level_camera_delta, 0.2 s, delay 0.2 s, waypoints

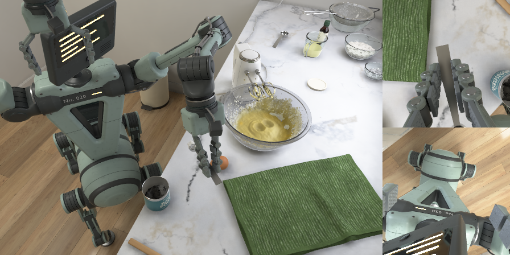R -317 416 603, 0 100 0, -92 0 -39, 116. L 49 558 398, 16 94 -31, -87 -2 -50, 15. Camera 720, 0 73 69, 100 0 0

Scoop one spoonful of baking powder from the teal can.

R500501500 L580490560506490502485
